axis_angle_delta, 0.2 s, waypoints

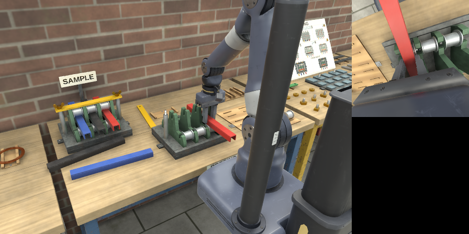R 368 -28 91, 0 0 -100, 0 100 0, 28. Base. Camera -374 558 633, 75 -44 -50, -50 -86 0

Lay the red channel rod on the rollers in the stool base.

position: 0.0 0.0 0.1; rotation: -0.76 -0.64 0.09 0.3; gripper: 0.0
base: 0.0 0.0 0.0
